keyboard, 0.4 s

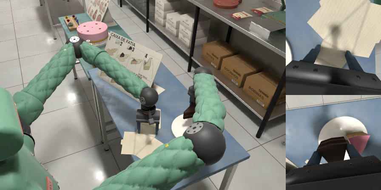R 265 869 908, 0 100 0, 52 0 -85, 65. L 21 946 833, -1 99 -11, -100 0 9, 76. Camera 960, 0 65 76, 100 0 0

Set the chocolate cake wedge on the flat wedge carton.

R> a32 r2 s25 x5 L> d2 s44 q17
